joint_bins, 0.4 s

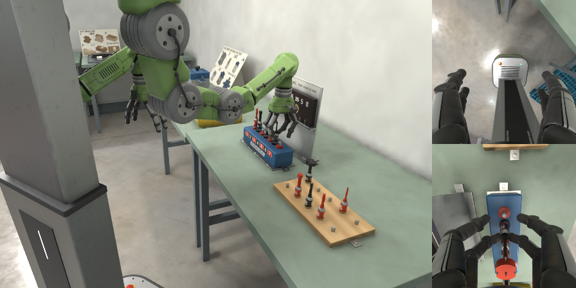R joints 16 14 47 49 125 141 -32, 568 -334 120, 0 0 -100, -78 62 0, 45, tips 18 -31 147, 18 30 147, -18 14 142, -18 -11 142. L joints -27 -63 93 87 111 158 -132, 308 83 167, 0 0 -100, 0 -100 0, 126, tips 18 74 147, 18 -74 147, -18 -74 147, -18 74 147. Torso joints 754. Base. Camera -438 -663 588, 77 46 -44, 51 -86 0

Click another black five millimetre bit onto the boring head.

128 128 128 128 128 128 128 91 128 128 128 128 128 128 128 144 132 128 113 133 128 128 128 129 128 128 128 255 128 128 128 128 128 128 128 128 128 128 128 128 128 128 128 128
